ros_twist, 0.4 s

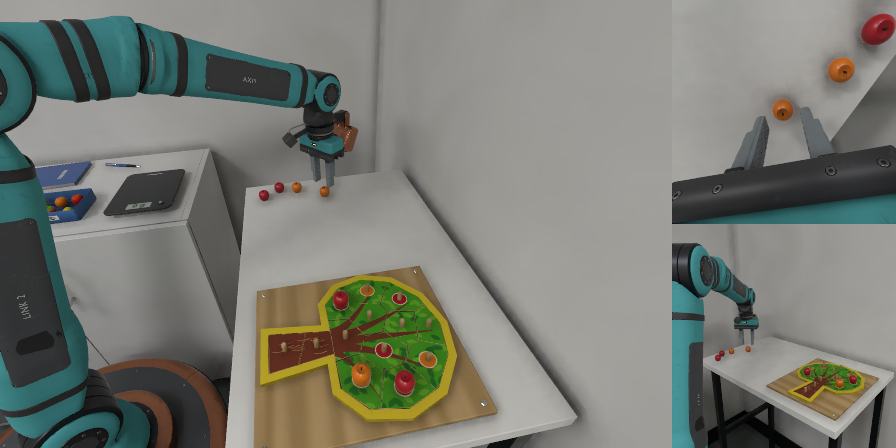R 740 96 50, 0 0 -100, -15 99 0, 38. Base. Camera 299 -536 483, 48 64 -60, 78 -62 -4

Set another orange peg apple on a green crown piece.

twist: {linear: {x: -0.001, y: -0.001, z: -0.061}, angular: {x: 0.00, y: 0.00, z: 0.00}}
gripper: {position: 0.040}
cmd_vel: {linear: {x: 0.000, y: 0.000}, angular: {z: 0.000}}
